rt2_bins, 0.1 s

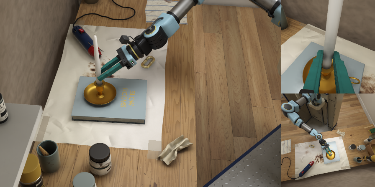R 721 -610 132, 81 -29 -50, -34 -94 0, 19. Camera 1338 293 1136, -47 -52 -71, -76 65 3

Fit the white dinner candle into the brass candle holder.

0 127 128 126 128 128 128 225
